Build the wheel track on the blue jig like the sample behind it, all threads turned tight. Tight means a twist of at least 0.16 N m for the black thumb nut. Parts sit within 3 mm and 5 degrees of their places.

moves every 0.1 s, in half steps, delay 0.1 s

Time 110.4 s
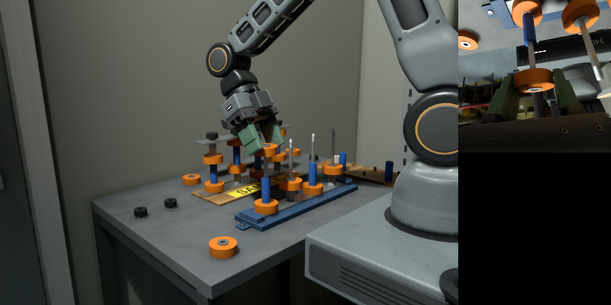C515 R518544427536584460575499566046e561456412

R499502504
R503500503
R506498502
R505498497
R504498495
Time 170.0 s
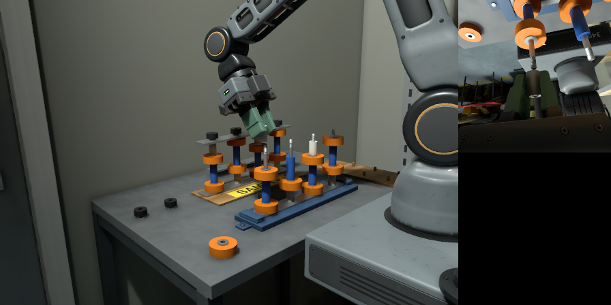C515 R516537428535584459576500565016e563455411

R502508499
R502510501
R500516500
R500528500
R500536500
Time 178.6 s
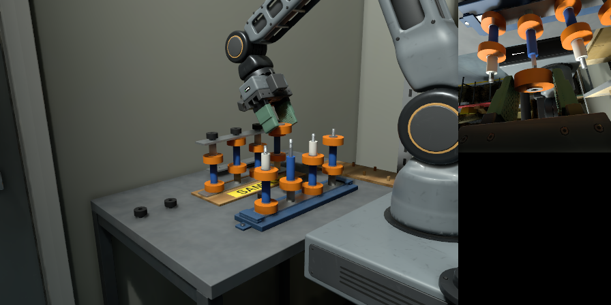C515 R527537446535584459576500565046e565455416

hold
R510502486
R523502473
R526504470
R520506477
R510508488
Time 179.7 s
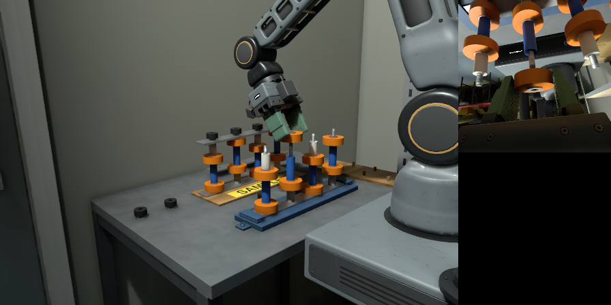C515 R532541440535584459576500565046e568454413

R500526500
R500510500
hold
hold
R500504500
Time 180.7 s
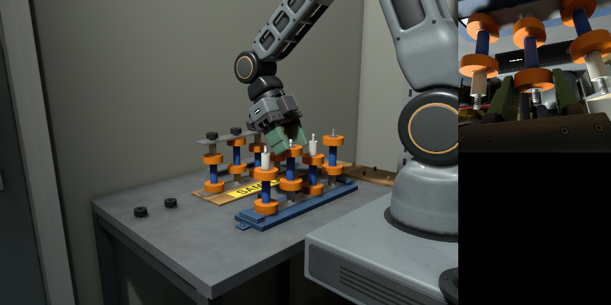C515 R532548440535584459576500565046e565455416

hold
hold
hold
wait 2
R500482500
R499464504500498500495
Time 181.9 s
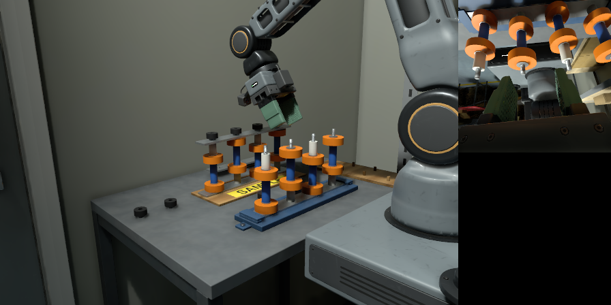C515 R530535451537587467565501576052e567454415

R477488618511450514500
R477494618511448518500
R474500620509446519500
R474506622506442521500
R474512620506440521500
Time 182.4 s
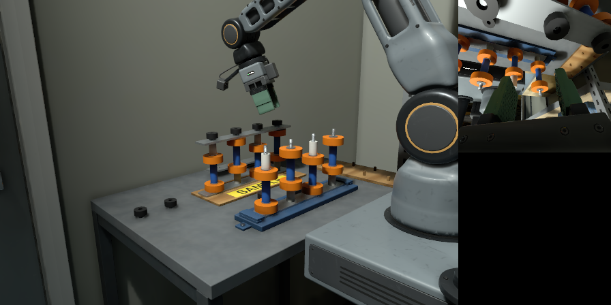C515 R523533482533594490525501597052e561459425

R473522617504440522500
R475532611501440523500
R474550607499442523500
R477564597498444520500
R480582580495448517500
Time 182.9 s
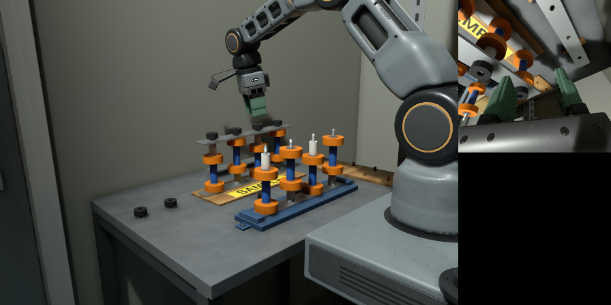C515 R517539508517599503478501598052e556469440

R483596564495452517500
R487604544493460515500
R493600525494466513500
R495580511497476510500
R499556504498486506500
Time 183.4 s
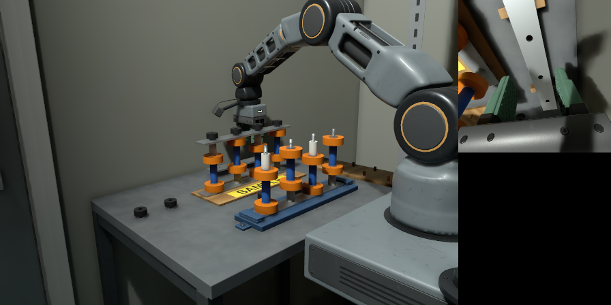C515 R513565523502600500440501580052e553485454

R500526500
R500510500
hold
hold
R498508499
R497516497500498500500
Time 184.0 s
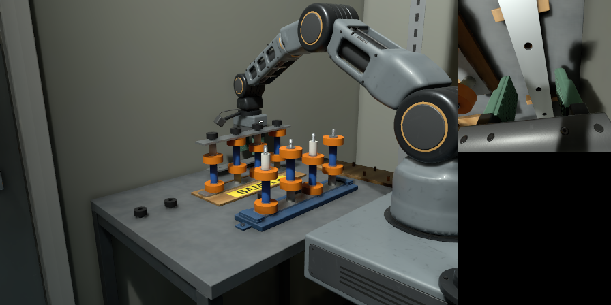C515 R513570523500600500437500577052e553488456

R497526497
R498532499
R500530500
R500522500
R500510500
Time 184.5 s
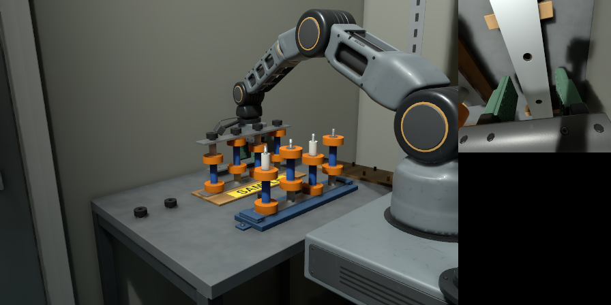C515 R512576523500600500436500577052e552491457

R500504500
hold
R500500500500500500460
R500500500500500500460
R500500500500500500460
hold
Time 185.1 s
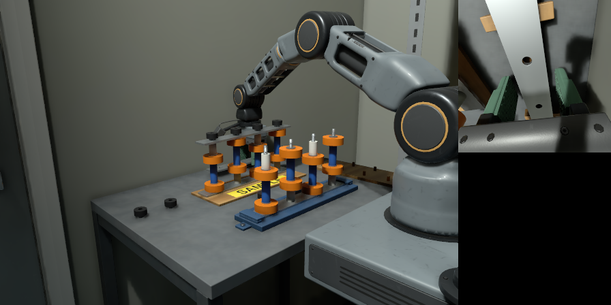C515 R512578523500600500436500577052e551491457

R500500500500500500460
R500500500500500500463
hold
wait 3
R500486500
R500466500
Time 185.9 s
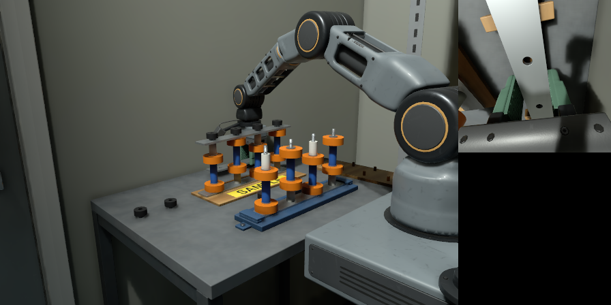C515 R512578523500600500436500577035e551491457

R501434498
R502410492
R505396483
R508396473
R510402459
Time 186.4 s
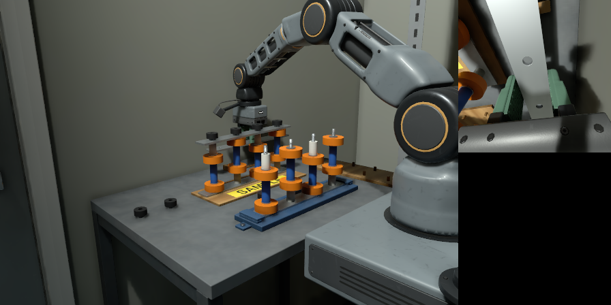C515 R512560521500600500436500577035e554483453

R515410444
R520422427500498500500
R525438416
R528458406
R528472400
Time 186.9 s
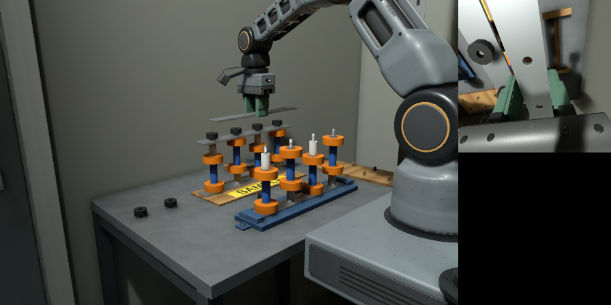C515 R517538505500600501435499576035e561465437

R529486396
R530496392498498499500
R532504393
R529510396
R527516404
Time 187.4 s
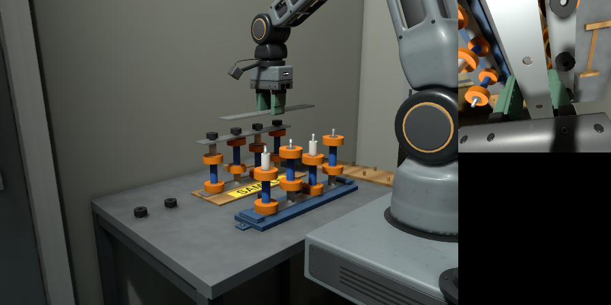C515 R525535479500600500435500576035e572454416

R523518415
R520518433
R516514448
R508508473
hold
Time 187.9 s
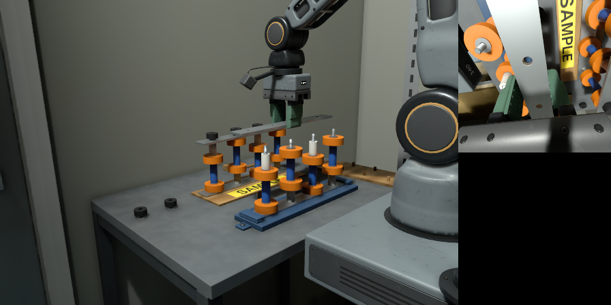C515 R531539460500600500435500576035e581451403

R500500500
hold
hold
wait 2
R508498488
R516498475
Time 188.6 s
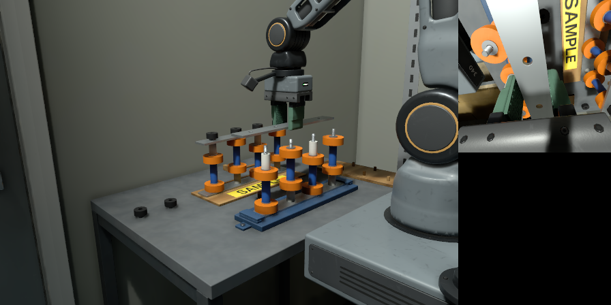C515 R531540457500600500435500576035e582450402

R521500465500498500500
R524502463
R521504466
R517504472
R512506483
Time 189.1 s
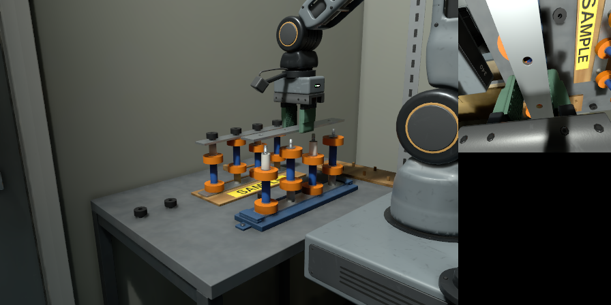C515 R536540450500600500434500575035e588450395

R507506492
R502508499
R500510500
R500512500
R500514500
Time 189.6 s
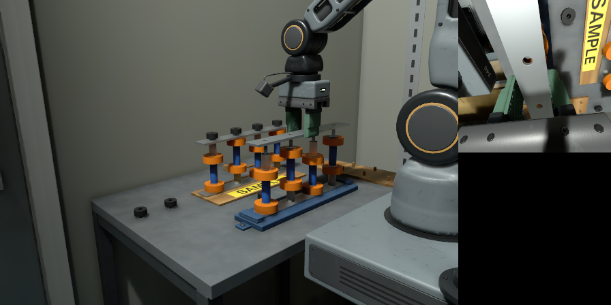C515 R538542447500600500434500575035e589450394

R500516500
R500516500
R500512500
R500508500
R500504500
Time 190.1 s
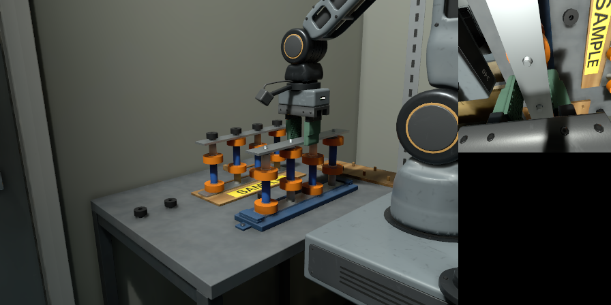C515 R538546447500600500434500575035e587450396

hold
hold
R500500500500500500512
hold
hold
R500498500
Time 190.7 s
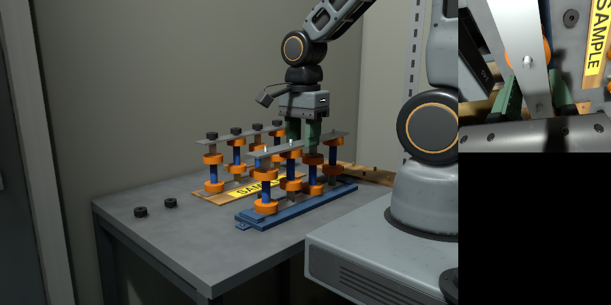C515 R538547447500600500434500575043e587450396

hold
hold
hold
R500484500
R498470499500500500493
R494460500
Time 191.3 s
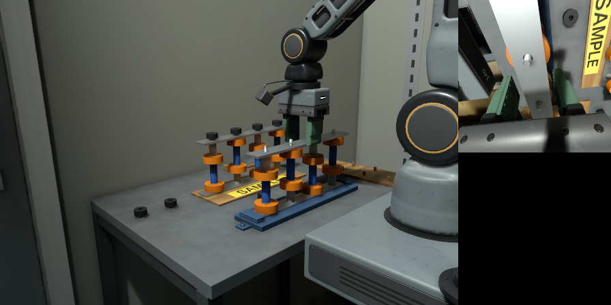C515 R538545447500600500434500575047e587450396

R483460501500502500500
R454468501500506500500
R425478500500510500500
R401488502500512500500
R393492501500514500500
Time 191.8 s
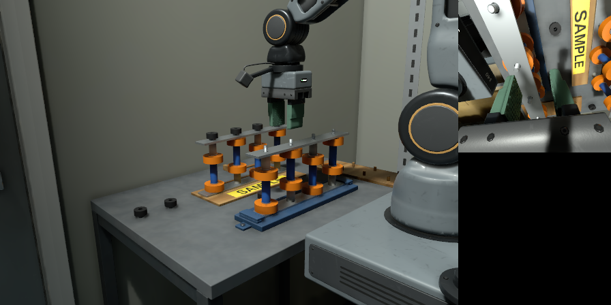C515 R527537447500600500438500579040e586450397

R389494502500518500500
R389496502499520502500
R389500502499520502500
R389504500499520502500
R391516501499522502500
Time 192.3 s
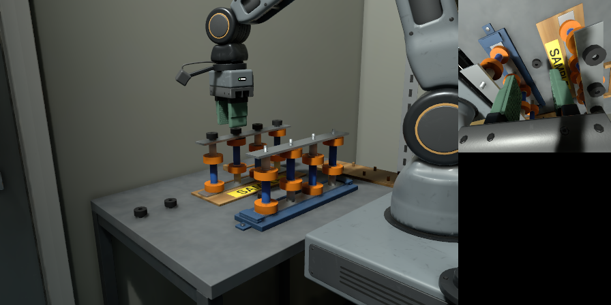C515 R498535447501600500452500588040e568453408

R395528502499522502500
R401546502500522500500
R410562502500520500500
R426580503499520502500
R443592502501518502500
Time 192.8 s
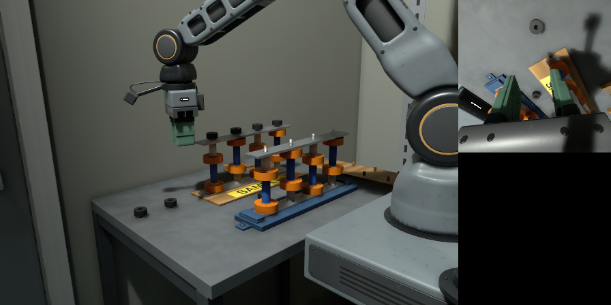C515 R472546447501600500469501595040e546464416

R462600501501516502500
R477598501499512502500
R491578502499508502500
R498550501500506500500
R500524500
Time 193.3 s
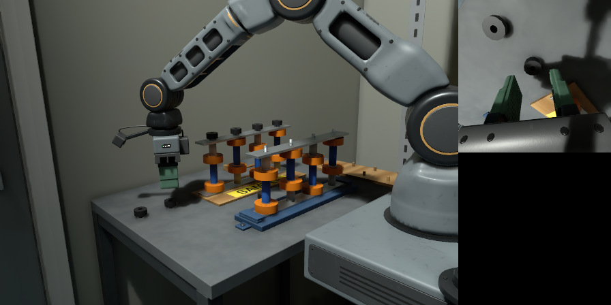C515 R465569447500600500480500598040e533475420

hold
hold
hold
R501506498499510502500
R503514497500520500500
R503528497500522500500
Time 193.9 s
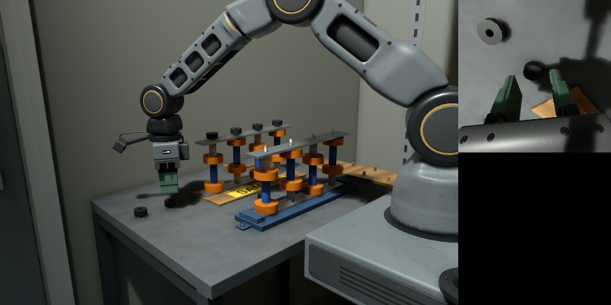C515 R464571447500600500484500599040e531477420

R503538497500520500500
R502538499500512500500
R500528500
R500516500
hold
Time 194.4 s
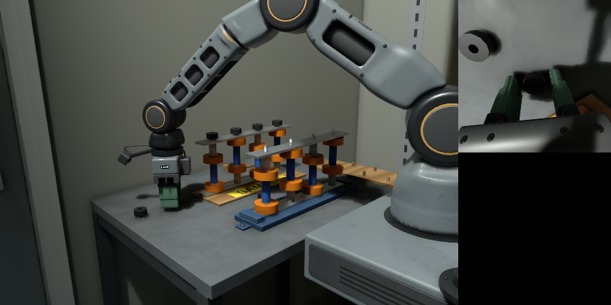C515 R465579446500600500497500600040e529480421

R500500500
R500500500500500500460
hold
hold
hold
hold
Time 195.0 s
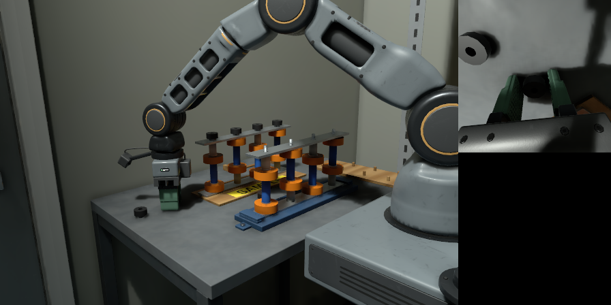C515 R465580446500600500497500600031e529480421

hold
hold
hold
R500486500
R502472501500496500500
R515450498500478500500
